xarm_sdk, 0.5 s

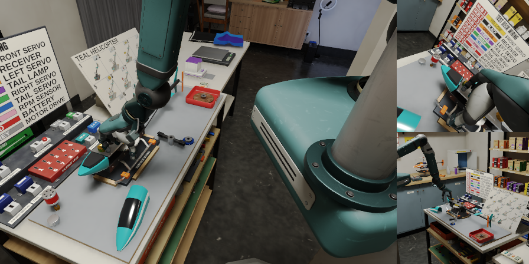R 313 467 142, 0 0 -100, 50 87 0, 45, tips 15 4 124, 15 83 126, 6 44 74. Base. Camera -188 359 604, 76 -17 -63, -18 -98 5
arm.set_servo_cartesian([312.8, 467.4, 142.2, 179.8, 0.0, 150.1])
arm.set_gripper_position(399)
arm.move_thumb(14.9, 3.6, 124.4)
arm.move_index(15.4, 83.3, 126.0)
arm.move_middle(6.5, 43.9, 73.9)
base.move(0.0, 0.0, 0.0)

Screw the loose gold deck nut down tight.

arm.set_servo_cartesian([308.7, 484.4, 141.4, 179.9, 0.1, 151.6])
arm.set_gripper_position(471)
arm.move_thumb(14.8, 3.6, 124.4)
arm.move_index(18.1, 99.8, 124.1)
arm.move_middle(6.5, 43.8, 73.2)
base.move(-0.1, 0.0, 0.0)
